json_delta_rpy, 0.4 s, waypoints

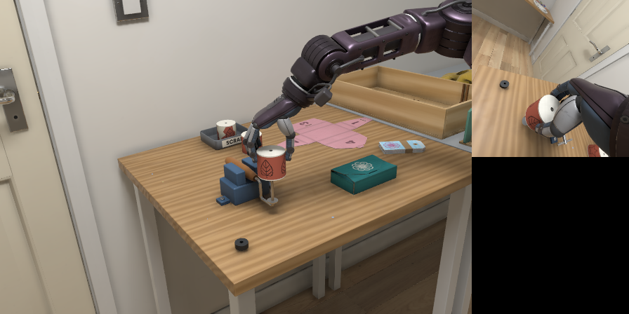R 536 73 131, 0 0 -100, 74 67 0, 47, tips 13 10 104, 18 69 105, 3 69 105, -11 64 102, -23 64 91. Base. Camera 8 613 476, 69 -59 -41, -67 -74 -7

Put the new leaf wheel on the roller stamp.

{"arm": {"position": {"x": -0.9, "y": 0.5, "z": -21.5}, "grip": 0.40, "thumb": {"thumb_x": 1.0, "thumb_y": 17.9, "thumb_z": -2.8}, "index": {"index_x": 0.1, "index_y": -10.5, "index_z": -0.9}, "middle": {"middle_x": 0.1, "middle_y": -7.6, "middle_z": -1.3}, "ring": {"ring_x": 0.0, "ring_y": -0.2, "ring_z": 0.0}, "little": {"little_x": 0.0, "little_y": -0.2, "little_z": 0.0}}}
